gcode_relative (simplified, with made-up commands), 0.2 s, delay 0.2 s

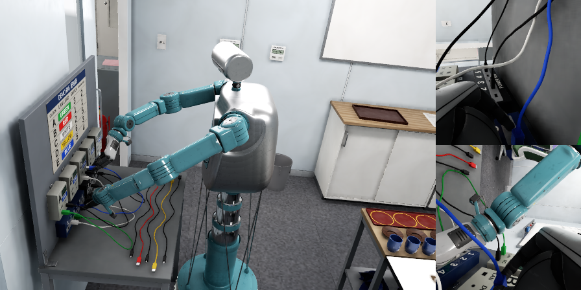R 592 188 254, 70 25 -67, -34 94 0, 4, tips 15 34 124, 16 60 125, 7 46 62. L 638 211 67, 74 -2 -68, 2 100 -1, 15, tips 15 -26 124, 15 -67 125, 7 -43 69. Base. Camera 157 1579 1138, -4 -89 -46, -99 -1 10

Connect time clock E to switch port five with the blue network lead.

T1 G91 G1 X0.0 Y0.0 Z0.0 A0.0 B0.0 C0.0 S0.0
T2 G91 G1 X-1.3 Y-0.6 Z2.1 A0.0 B0.0 C0.0 S13.8
T2 M100 (middle) -0.5 -0.6 1.6
